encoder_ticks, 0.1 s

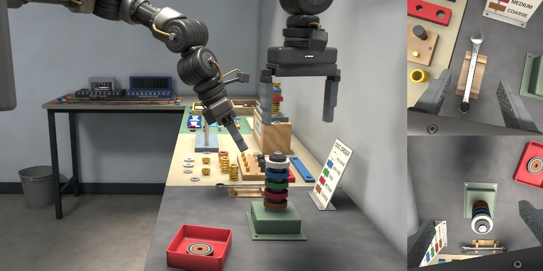R joints 112 12 -124 84 -63 25 86, 590 -153 245, 0 0 -100, -96 26 0, 110. L joints 92 20 -115 87 -42 -16 -54, 655 104 132, 44 -24 -87, -48 -88 0, 60. Torso joints 712. Base. Camera 69 -689 384, 50 83 -23, 86 -52 1
3324,2186,633,2999,1334,2331,3028,110,3090,2274,737,3040,1574,1866,1433,60,712,0,0,2048

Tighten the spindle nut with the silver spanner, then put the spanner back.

3324,2186,633,2999,1334,2331,3029,110,3093,2275,738,3042,1569,1869,1436,93,712,0,0,2048
